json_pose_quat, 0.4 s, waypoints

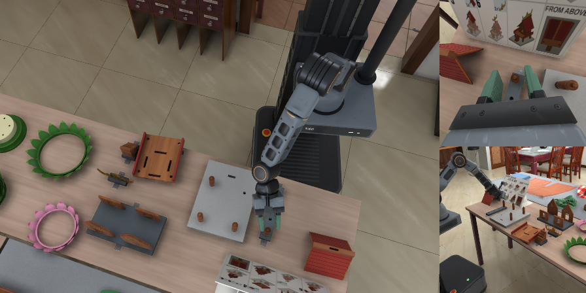R 582 -193 827, 75 16 -65, 21 -98 0, 43. Base. Camera 920 -325 2065, -44 -4 -90, -9 100 0
{"arm": {"position": [0.582, -0.193, 0.827], "rotation": [0.043, -0.902, -0.094, -0.419], "gripper": 0.043}, "base": [0.000, 0.000, 0.000]}

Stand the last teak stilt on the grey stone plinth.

{"arm": {"position": [0.597, -0.190, 0.765], "rotation": [0.046, -0.900, -0.098, -0.422]}}
